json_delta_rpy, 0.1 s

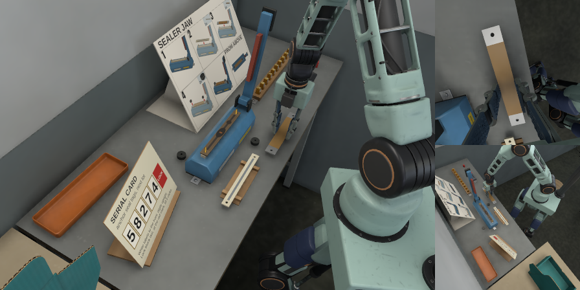R 151 -400 33, -1 0 -100, -91 42 1, 31. Base. Camera 359 462 841, -1 -69 -72, -99 -7 8

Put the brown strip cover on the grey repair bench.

{"arm": {"position": {"x": -0.6, "y": 0.3, "z": -3.6}, "grip": 0.15}}
